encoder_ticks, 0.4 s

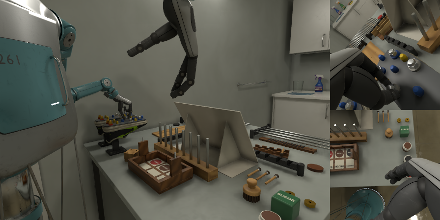R joints 84 18 -70 82 -84 95 -115, 412 -6 424, -72 23 -65, 69 19 -70, 96, tips 15 -12 123, 21 106 124, 4 106 125. L joints -33 18 72 99 57 -69 -31, 107 648 183, 0 0 -100, -87 -50 0, 3, tips 20 -33 124, 16 -58 125, 6 -44 64. Torso joints 477. Base. Camera 482 -394 416, -13 97 -18, 99 13 -4
2999,2249,1257,2977,1090,3130,736,96,15,-12,123,21,106,124,4,106,125,1678,2258,2870,3178,2698,1259,1697,3,20,-33,124,16,-58,125,6,-44,64,477,0,0,2048

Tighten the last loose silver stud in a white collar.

2999,2248,1256,2975,1090,3130,735,96,15,-12,123,21,106,124,4,106,125,1641,2383,2851,2998,2937,1161,1316,0,17,-60,112,21,-31,112,6,-45,62,477,0,0,2048
